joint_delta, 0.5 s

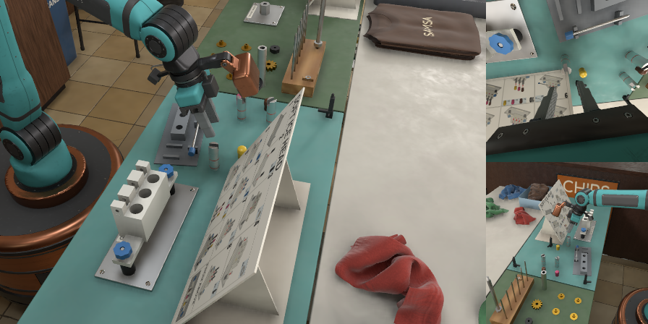R joints 8 0 103 7 60 -24, 718 -68 937, 30 7 -95, -22 97 0, 40. Camera 1051 -754 1572, -25 67 -70, 93 36 0

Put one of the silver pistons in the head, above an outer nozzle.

R498504519502477498500
